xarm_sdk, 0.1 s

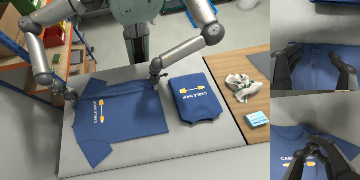R 390 -570 873, 0 0 -100, -100 1 0, 0, tips 0 4 142, 23 -12 140, 0 16 152, -23 -13 139. L 390 37 836, 0 0 -100, 100 -2 0, 76, tips 0 48 145, 23 -46 147, 0 -46 147, -23 -46 147. Base. Camera 817 -100 1709, -43 -1 -90, 18 98 -10
right.set_servo_cartesian([390.0, -569.5, 873.0, -179.9, 0.0, -90.5])
right.set_gripper_position(0)
right.move_thumb(0.0, 4.4, 142.0)
right.move_index(23.0, -11.9, 139.6)
right.move_middle(0.0, 15.9, 151.7)
right.move_ring(-23.0, -12.7, 139.5)
left.set_servo_cartesian([389.8, 37.3, 836.5, -179.9, 0.2, 88.9])
left.set_gripper_position(512)
left.move_thumb(0.0, 47.7, 144.9)
left.move_index(23.0, -46.1, 146.6)
left.move_middle(0.0, -46.0, 146.9)
left.move_ring(-23.0, -46.3, 146.9)
base.move(0.0, 0.0, 0.0)

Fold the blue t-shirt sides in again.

right.set_servo_cartesian([390.1, -569.6, 873.0, -179.8, 0.0, -90.5])
right.move_thumb(0.0, 21.1, 129.5)
right.move_index(23.0, -12.0, 139.4)
right.move_middle(0.0, -14.3, 138.6)
right.move_ring(-23.0, -12.3, 140.3)
left.set_servo_cartesian([390.0, 37.1, 829.8, -179.9, 0.2, 88.9])
left.set_gripper_position(514)
left.move_thumb(0.0, 48.6, 144.5)
left.move_index(23.0, -45.8, 146.7)
left.move_middle(0.0, -46.1, 146.8)
left.move_ring(-23.0, -46.4, 146.9)
base.move(-0.2, -0.2, 0.0)
